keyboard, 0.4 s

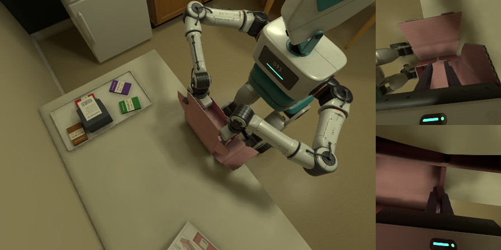R 63 1013 501, -1 100 -2, -56 1 83, 9. L 190 938 317, -1 100 0, -84 -1 -55, 36. Base. Camera 1808, 1 92 38, 100 -1 0

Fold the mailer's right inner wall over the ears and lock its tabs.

R> d1 r3 x9 L> a1 r35 s20 i1 e15 j20 x32
